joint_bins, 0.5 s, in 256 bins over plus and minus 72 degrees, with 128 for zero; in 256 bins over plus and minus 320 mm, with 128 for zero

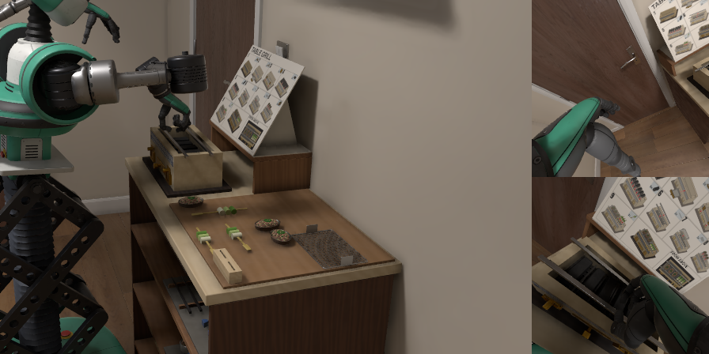R joints 102 24 -100 114 64 -86 100, 425 17 964, -13 2 -99, 98 -12 -13, 5, tips 18 32 106, 18 61 108, 6 44 68, -10 40 59, -22 42 54. L joints 78 111 -45 108 104 -78 3, 364 497 1188, 0 0 -100, -100 0 0, 96, tips 15 12 123, 21 -106 124, 4 -106 125, -13 -107 122, -28 -104 102. Torso joints 272. Base. Camera -363 -1726 1525, 51 79 -34, 84 -53 5

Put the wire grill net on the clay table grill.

129 128 130 128 130 126 127 12 128 128 128 128 128 128 128 128 129 128 128 129 128 128 130 128 128 128 128 128 128 128 255 128 128 128 128 128 128 128 128 128 128 128 128 128 128 128 128 128 128 128
